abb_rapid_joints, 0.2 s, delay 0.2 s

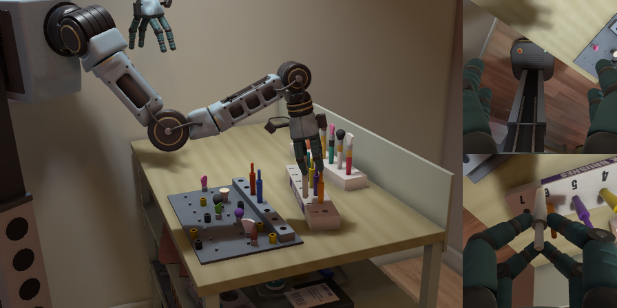R joints 12 29 39 86 10 -103 -68, 379 -617 140, 8 -18 -98, 89 46 -1, 11, tips 19 -14 131, 19 14 130, -19 6 131, -19 -5 131. L joints 108 4 -86 83 -73 97 -9, 406 -69 390, 0 0 -100, 0 -100 0, 112, tips 19 66 131, 19 -66 131, -19 -66 131, -19 66 131. Torso joints 792. Base. Camera -635 -1209 610, 72 60 -35, 62 -78 -5
T_ROB_R: MoveAbsJ [12.2,29.3,39.2,85.9,10.2,-103.5,-68.4], vmax, fine, tool0;
T_ROB_R: g_MoveTo 11.2;
T_ROB_R: Set_thumb [18.6,-13.7,130.6];
T_ROB_R: Set_index [18.6,13.7,130.5];
T_ROB_R: Set_middle [-18.6,6.2,131.1];
T_ROB_R: Set_ring [-18.6,-5.1,130.9];
T_ROB_L: MoveAbsJ [107.9,3.8,-86.1,83.5,-72.7,96.9,-8.6], vmax, fine, tool0;
T_ROB_L: g_MoveTo 111.7;
T_ROB_L: Set_thumb [18.6,66.1,131.0];
T_ROB_L: Set_index [18.6,-66.1,131.1];
T_ROB_L: Set_middle [-18.6,-66.1,131.0];
T_ROB_L: Set_ring [-18.6,66.1,131.0];
Set_torso [791.6];
Set_base [0.0,0.0,0.0];

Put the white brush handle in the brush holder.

T_ROB_R: MoveAbsJ [22.3,23.4,25.0,84.4,4.4,-104.8,-57.6], vmax, fine, tool0;
T_ROB_R: g_MoveTo 0.0;
T_ROB_R: Set_thumb [18.6,-7.7,128.3];
T_ROB_R: Set_index [18.6,3.8,126.1];
T_ROB_R: Set_middle [-18.6,-5.0,125.2];
T_ROB_R: Set_ring [-18.6,6.7,125.2];
T_ROB_L: MoveAbsJ [107.9,3.7,-86.0,83.5,-72.7,96.9,-8.5], vmax, fine, tool0;
